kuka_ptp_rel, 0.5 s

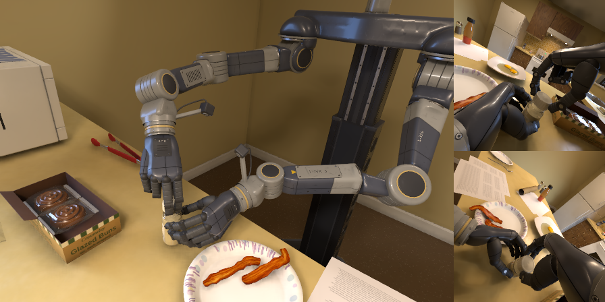R joints 19 84 -82 37 105 -62 -44, 690 -109 1019, 0 0 -100, 56 83 0, 32, tips 15 22 124, 24 69 125, 6 69 125, -10 43 56, -22 42 51. L joints 1 46 -65 58 -34 -35 153, 687 -103 970, 56 -74 -38, -82 -56 -11, 36, tips 15 -22 124, 21 -73 125, 5 -72 125, -12 -66 121, -28 -68 109. Torso joints 634. Camera 964 262 1380, -68 -57 -46, -67 74 6

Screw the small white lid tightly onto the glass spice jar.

R: PTP_REL {A1 4.58, A2 4.49, A3 -12.56, A4 16.59, A5 -14.74, A6 12.88, A7 46.04}
R: GRIP(17.3)
R: SET_thumb({thumb_x -1.1, thumb_y 0.3, thumb_z 0.0})
R: SET_index({index_x 0.1, index_y -1.2, index_z -0.1})
L: PTP_REL {A1 0.09, A2 0.12, A3 -0.02, A4 0.22, A5 0.41, A6 -0.11, A7 -0.37}
L: GRIP(21.1)
SET_torso({t1 -1.7})
